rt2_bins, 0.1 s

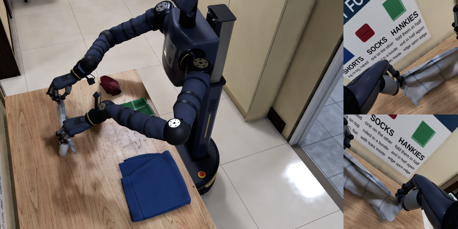R 643 27 942, 33 10 -94, 93 14 34, 0, tips 11 43 122, 22 49 125, 3 55 125, -12 47 122, -28 89 109. L 626 245 942, 35 -6 -93, -94 -1 -35, 0, tips 11 -51 118, 21 -42 123, 4 -70 124, -13 -54 122, -28 -88 110. Base. Camera 552 1165 2046, -25 -62 -74, -95 31 6

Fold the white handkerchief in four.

0 121 129 125 129 123 128 255 128 128 128 128 128 128 128 128 128 128 128 128 128 128 128 121 129 125 129 123 129 255 128 128 128 128 128 128 128 128 128 128 128 128 128 128 128 128 128 128
